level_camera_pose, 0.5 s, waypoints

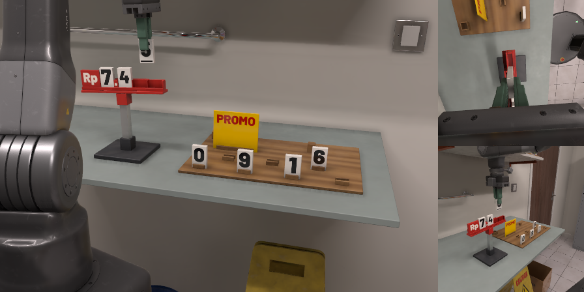R -173 135 1087, 5 100 -2, -26 0 -97, 9. Camera 419, 1 34 94, 100 -2 0
R457534522505600498474500403009

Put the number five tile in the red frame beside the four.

R452542523504600499474500403000
